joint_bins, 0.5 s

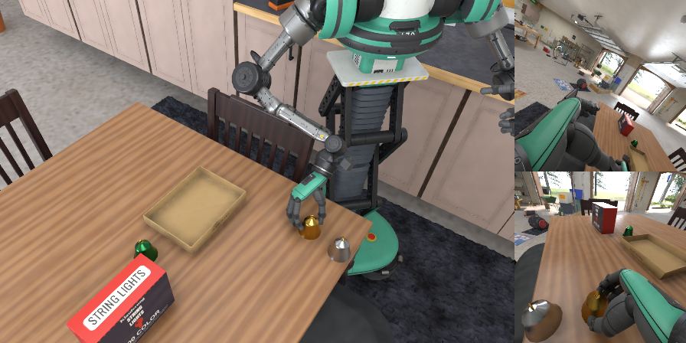R joints -1 46 -32 113 -10 -84 138, 423 -322 941, 52 7 -85, 12 -99 -1, 43, tips 15 17 125, 21 75 126, 4 75 126, -12 74 122, -28 75 109. L joints 29 30 -12 115 85 -61 43, 450 36 1322, -21 -92 -33, -96 26 -13, 96, tips 15 12 123, 21 -106 124, 4 -106 125, -13 -107 122, -28 -104 102. Torso joints 437. Camera 1047 -583 1836, -68 12 -72, 17 99 1

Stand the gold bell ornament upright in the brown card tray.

128 128 129 129 129 127 128 71 128 133 126 128 126 127 128 128 127 128 127 128 128 127 128 128 128 128 128 128 128 128 255 128 128 128 128 128 128 128 128 128 128 128 128 128 128 128 128
